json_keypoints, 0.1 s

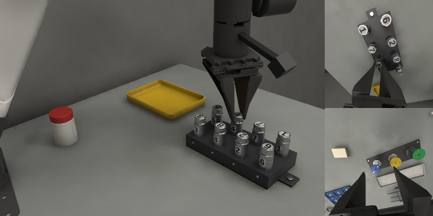R 399 -299 127, -6 -4 -100, -1 100 -4, 75. L 445 161 64, 2 1 -100, -94 35 -1, 17. Camera 104 -183 328, 44 77 -47, 85 -52 -4
{"right": {"points": [405.6, -293.9, 246.7, 399.4, -346.3, 128.9, 398.3, -251.4, 125.0]}, "left": {"points": [442.6, 159.9, 183.6, 427.6, 167.0, 63.3, 461.9, 154.1, 63.9]}}

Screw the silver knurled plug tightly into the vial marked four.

{"right": {"points": [405.5, -293.8, 246.7, 399.4, -346.2, 128.9, 398.2, -251.3, 125.1]}, "left": {"points": [441.9, 160.1, 183.5, 431.4, 171.1, 63.3, 457.6, 150.2, 63.8]}}
